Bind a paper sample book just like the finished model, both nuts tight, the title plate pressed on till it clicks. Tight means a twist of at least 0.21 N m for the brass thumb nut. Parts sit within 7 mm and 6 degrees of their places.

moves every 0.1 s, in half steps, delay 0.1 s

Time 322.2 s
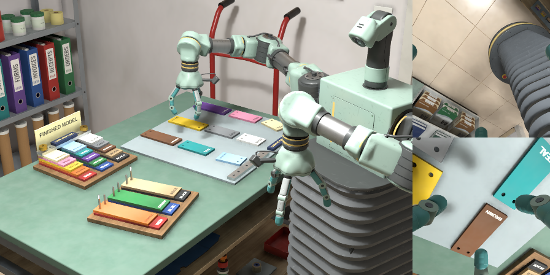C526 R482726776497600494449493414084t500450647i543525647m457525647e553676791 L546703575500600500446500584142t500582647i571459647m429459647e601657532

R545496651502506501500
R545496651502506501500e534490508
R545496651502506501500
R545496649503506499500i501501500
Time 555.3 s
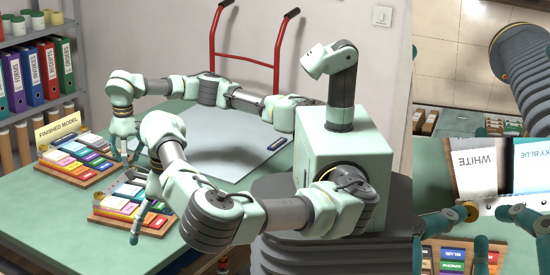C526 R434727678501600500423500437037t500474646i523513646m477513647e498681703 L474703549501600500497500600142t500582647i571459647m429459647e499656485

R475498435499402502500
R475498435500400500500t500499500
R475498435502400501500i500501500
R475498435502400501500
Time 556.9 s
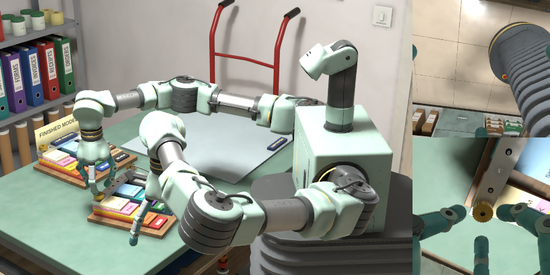C526 R418728642500600500586500449039t500473646i524514646m476514647e482672674 L474703549501600500497500600142t500582647i571459647m429459647e499656485

hold
hold
R504498502
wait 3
R504510500
R505524498i499500500m501499500
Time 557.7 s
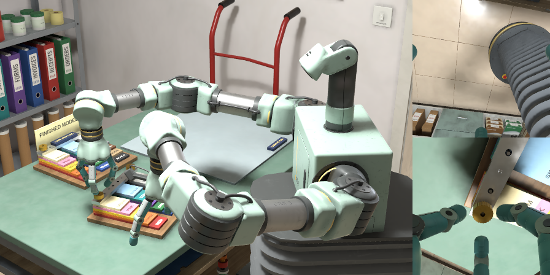C526 R418728643500600500586500449039t500473646i524514646m476514647e482672674 L474703549501600500497500600142t500582647i571459647m429459647e499656485

R505534498t500505499i494497498m507496498
R504530500t500500501i499500500m501499500
R504518502t500500501
Ri502501501
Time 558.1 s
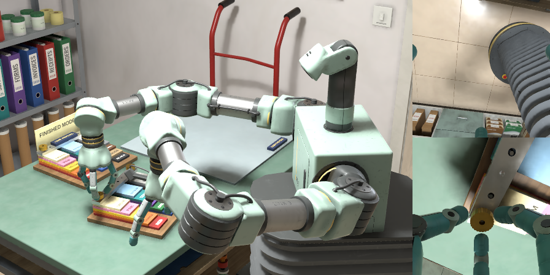C526 R419734642500600500586500449035t500474647i522513646m479512646e482676675 L474703549501600500497500600142t500582647i571459647m429459647e499656485

R504500500
hold
hold
Rt500510500i493496500m508496500
R503498499t500512500i490494500m510494500
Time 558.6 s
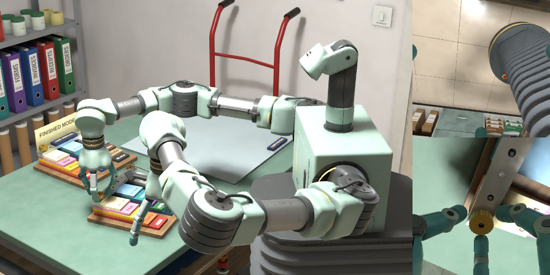C526 R419734642500600500586500449033t500476647i521513647m479512647e482676675 L474703549501600500497500600142t500582647i571459647m429459647e499656485

Rt500502499i497498499m503498499
Rt500505497i494496497m507496496
Rt500512493i487492492m514492491
hold
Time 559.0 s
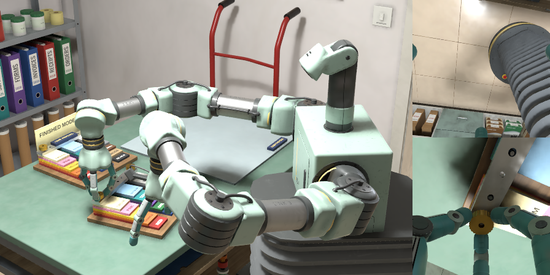C526 R419734642500600500586500449023t500481646i517510646m483510646e482676675 L474703549501600500497500600142t500582647i571459647m429459647e499656485

R503496499500516500500t500511495
R503496499500544500500
R503496499500568500500
R503496499500576500500i487494494m512491494
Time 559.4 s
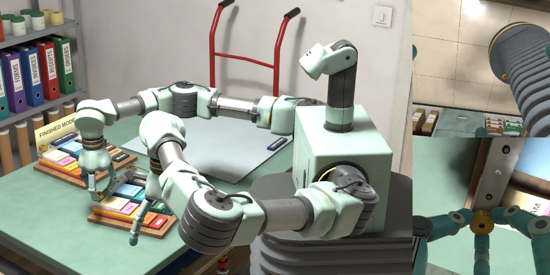C526 R419734642500600500574500432022t500481646i518508646m485511645e482677675 L474703549501600500497500600142t500582647i571459647m429459647e499656485

R504494500499576502500
R504496502499574502500t500512495i482497492m511487493
R504496500500572500500t500513494i479498491m511484492e497518492 Le497504503
R504496500500572500500t500515493i477498490m512481490
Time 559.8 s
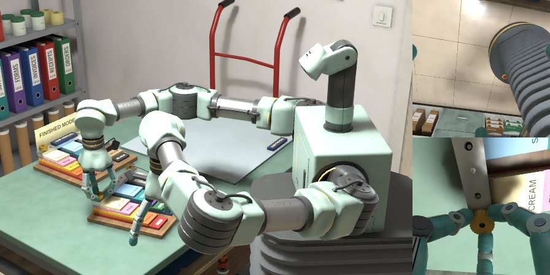C526 R419734643500600500537500407022t500482646i518504645m487515646e482678675 L474703549501600500497500600142t500582647i571459647m429459647e499656485

R503496499500564500500i478500490m512479489
R501496498500550500500i479502491m511477489
R501496498500534500500i478503491m511476489
R501496498500526500500m510475489
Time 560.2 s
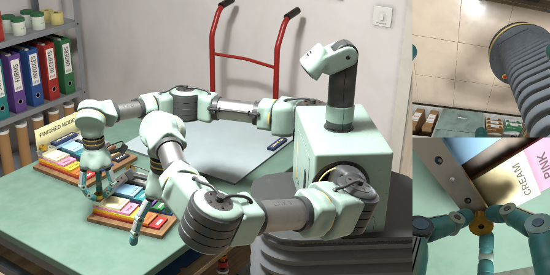C526 R419734642500600500506500400021t500482646i518504645m487515646e482680675 L474703549501600500497500600142t500582647i571459647m429459647e499656485

R500496500500524500500i478504491
R500496500500526500500i478505491m510474489
R500496500500526500500
R500496500499526502500i477506491m510474488
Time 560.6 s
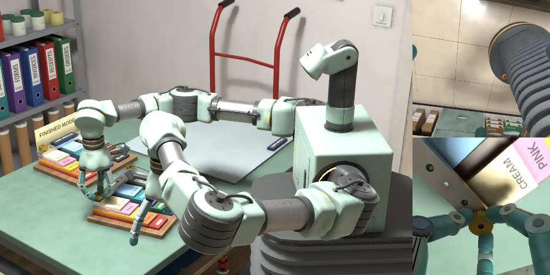C526 R419734642500600500491500400021t500482646i517505645m486514646e482681675 L474703549501600500497500600142t500582647i571459647m429459647e499656485

R500496500499524502500
R500496500499524502500
R504498502500494500500t501516492i483496491
Rt501517492i494488496m511480489
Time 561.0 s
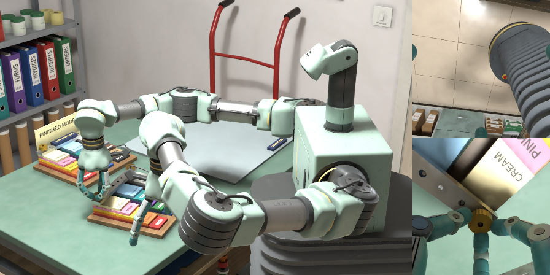C526 R418734642500600500480500402020t500481646i501518640m483499644e482681675 L474703549501600500497500600142t500582647i571459647m429459647e499656485

Rt500517492i504485500m515495493
Rt500515493i500482496m518507495
hold
R505496498500500500500
R505496498
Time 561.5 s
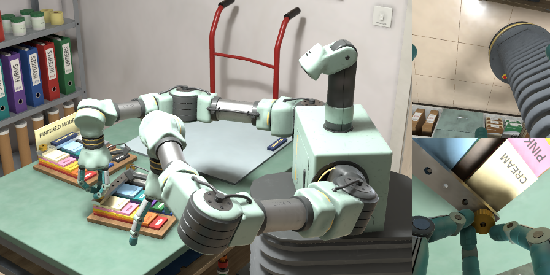C526 R418734643499600500486500401019t500483646i501519641m487491639e482681675 L474703549501600500497500600142t500582647i571459647m429459647e499656485

Rt500516493i497479495m515508497
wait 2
Rt500513493i495484494m511504496
Rt500504497i502488499m503508501
Rt500494500i513495504m492514505
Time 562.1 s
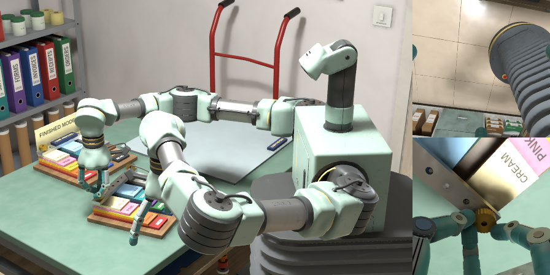C526 R418734643499600500485499401018t500483646i501520641m488491640e482680675 L474703549501600500497500600142t500582647i571459647m429459647e499656485

Rt500490501i518498505m487517506
Rt500490501i521498505m485519506
R504504500t500495501i518500504m488514504
Rt500499500i509496501m498510501
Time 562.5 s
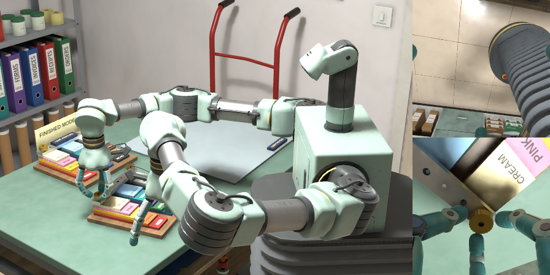C526 R419734642500600500486500401039t500473647i522517647m474510647e482681675 L474703549501600500497500600142t500582647i571459647m429459647e499656485

Ri502496500m503504500
Rm504500500
Ri498499500
Rm501499500
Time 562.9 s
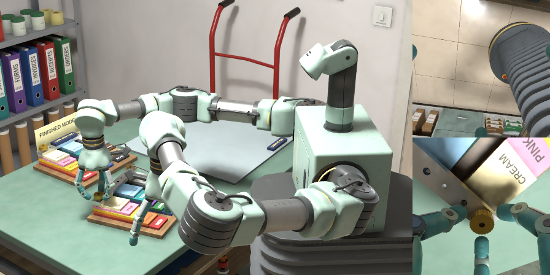C526 R419734642500600500486500401038t500473647i523513647m477514647e482681675 L474703549501600500497500600142t500582647i571459647m429459647e499656485

Ri499500500
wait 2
R504500500t500509500i492496500m508495500
R505502498501504498500t500513500i489494500m511493500
R505502498501524498500t500503499i496498499m504498499
R503500497501548498500t500506496i491495495m509495495
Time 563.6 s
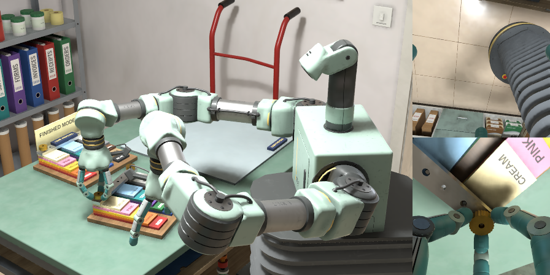C526 R419734642500600500482500402024t500480648i517510648m482510648e482681675 L474703549501600500497500600142t500582647i571459647m429459647e499656485

R503500497500568500500t500512493i485491491m516491490
R504498500500574500500t500514494i484492492m516490491
R505498498500576500500t500514494i482493491m515488491
R504498500500572500500t500516493i480495490m515485490
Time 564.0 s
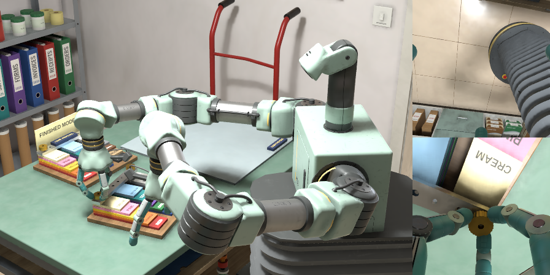C526 R419735642501600500444500417022t500481646i517505646m486514646e482683674 L474703549501600500497500600142t500582647i571459647m429459647e499656485

R503498499500550500500t500515493m514482490
Ri480499491m513480490
Ri480500491m511477490
hold
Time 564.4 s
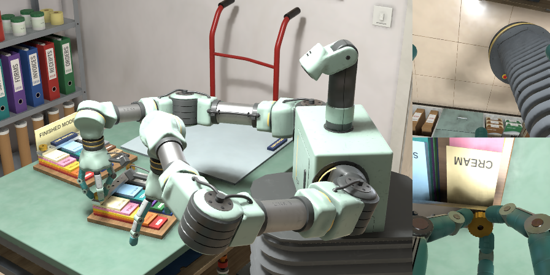C526 R419735642501600500427500431022t500481646i517504645m487515646e482683674 L474703549501600500497500600142t500582647i571459647m429459647e499656485

Ri479501491m510476489
R504496502500506500500
R504496502500524500500m511476489
R504498500500542500500
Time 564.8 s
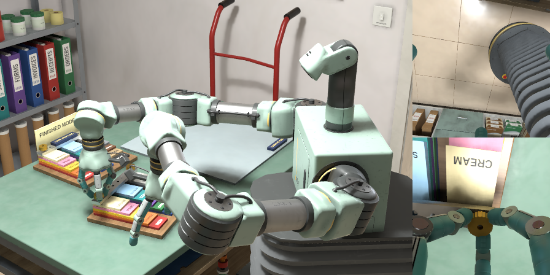C526 R419735642501600500425500434022t500481646i516508646m482508646e482683674 L474703549501600500497500600142t500582647i571459647m429459647e499656485

R504498500500544500500t500516492m516483489
R504498500500536500500
R504498500500526500500
R504498500500492500500
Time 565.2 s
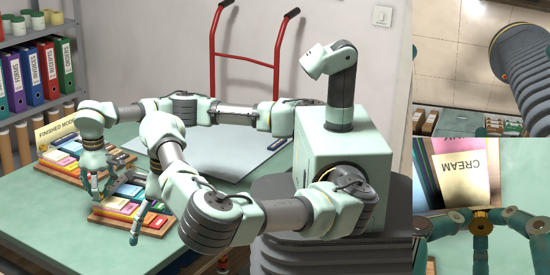C526 R419735642501600500412500452022t500481646i516508646m483510646e482684674 L474703549501600500497500600142t500582647i571459647m429459647e499656485

hold
Rm515481488
hold
hold
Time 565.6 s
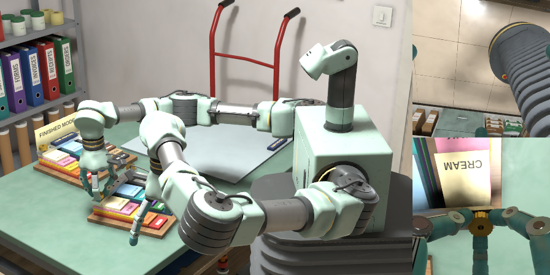C526 R419735642500600500416500445022t500481646i515509645m482509646e482684674 L474703549501600500497500600142t500582647i571459647m429459647e499656485

R502496501500514500500
R502496501500526500500
R502498501500534500500
R502498501500536500500
R502498501500536500500m518485488
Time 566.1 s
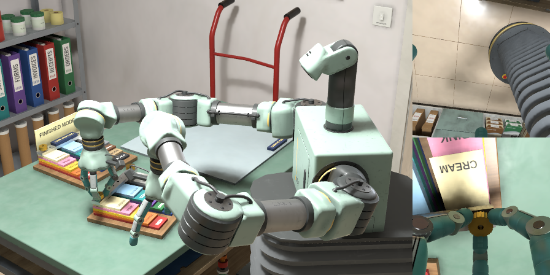C526 R419735642501600500410501457022t500482646i516508646m480504646e482685674 L474703549501600500497500600142t500582647i571459647m429459647e499656485

R500496500502536501500t500514493i479497490m521490489
R500496500501536503500i479497490m521495490
R498496499501534503500t500512494i478496490m521500492
R498496499499524502500m522500491
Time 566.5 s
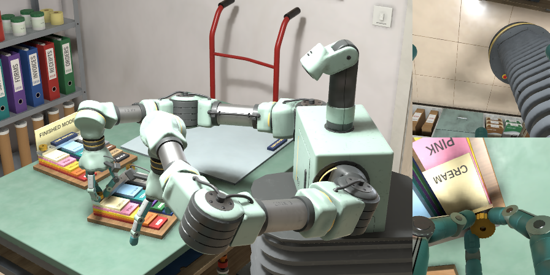C526 R420735642501600500403501477020t500484645i517507646m480499645e482686674 L474703549500600500497500600142t500582647i571459647m429459647e499656485

hold
Rt500511495i476498489m523498490
hold
Rt500510495m523499490
R503498499500500500500
